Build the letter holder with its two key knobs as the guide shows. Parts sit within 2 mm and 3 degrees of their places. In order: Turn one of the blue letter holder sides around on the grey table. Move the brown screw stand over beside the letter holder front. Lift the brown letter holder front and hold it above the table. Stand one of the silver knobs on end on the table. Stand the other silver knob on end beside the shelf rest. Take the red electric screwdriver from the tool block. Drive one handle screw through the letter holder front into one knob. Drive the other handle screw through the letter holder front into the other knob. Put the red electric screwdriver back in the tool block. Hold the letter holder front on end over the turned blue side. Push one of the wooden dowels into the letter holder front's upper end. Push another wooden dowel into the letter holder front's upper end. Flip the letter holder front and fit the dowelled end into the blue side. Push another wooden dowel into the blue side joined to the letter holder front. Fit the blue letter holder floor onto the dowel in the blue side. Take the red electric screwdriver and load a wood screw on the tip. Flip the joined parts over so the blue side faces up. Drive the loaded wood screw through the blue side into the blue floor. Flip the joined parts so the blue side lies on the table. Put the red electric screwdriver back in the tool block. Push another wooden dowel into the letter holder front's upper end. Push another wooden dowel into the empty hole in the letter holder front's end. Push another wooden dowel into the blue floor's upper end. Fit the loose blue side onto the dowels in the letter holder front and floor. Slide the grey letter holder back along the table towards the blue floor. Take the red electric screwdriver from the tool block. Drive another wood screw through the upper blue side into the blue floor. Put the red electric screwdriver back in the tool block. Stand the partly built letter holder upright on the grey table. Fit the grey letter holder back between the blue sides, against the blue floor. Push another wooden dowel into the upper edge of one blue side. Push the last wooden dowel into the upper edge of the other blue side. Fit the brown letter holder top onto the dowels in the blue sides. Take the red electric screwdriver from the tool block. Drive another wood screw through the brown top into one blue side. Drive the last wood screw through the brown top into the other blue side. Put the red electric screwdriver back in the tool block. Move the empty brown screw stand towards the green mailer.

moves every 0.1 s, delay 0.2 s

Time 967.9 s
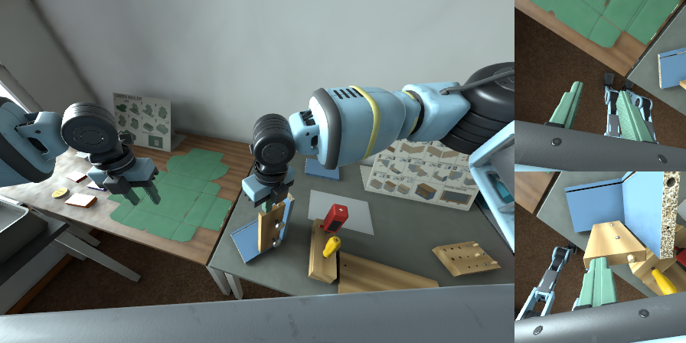C544 R502597316499600501582500557000e577526310 L422592320500600500600500505044e363533271 E497545

hold
hold
R501503499e499498500
R502490501500500500500e502491497
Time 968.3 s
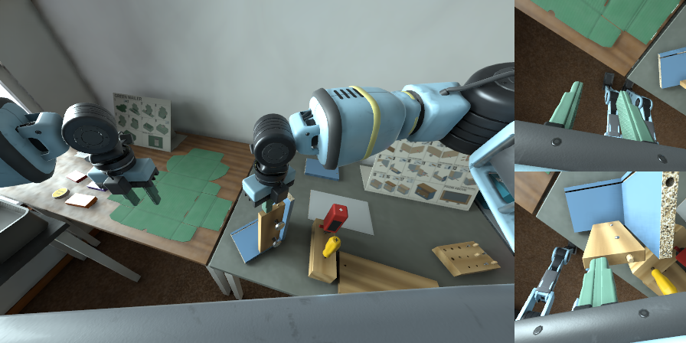C544 R502597316499600501582500557000e577526310 L422593320500600500600500505044e363533271 E497545

R507473507e509485493
R514461511
R522461517
R528463523499500499500
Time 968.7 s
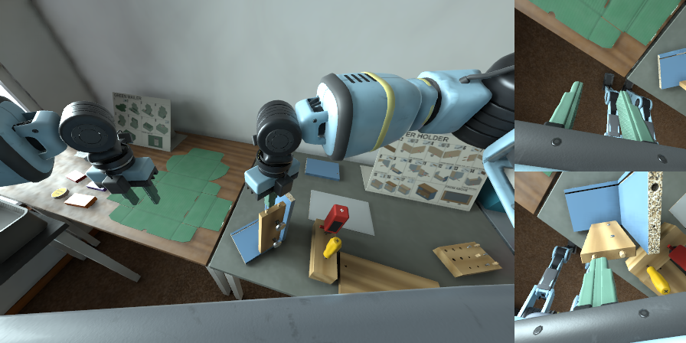C545 R504589317499600502582500557000e579523308 L422592320500600500600500505044e363533270 E497545

R532464526
R533465526
R536468523499500499500e520490487
R540471519
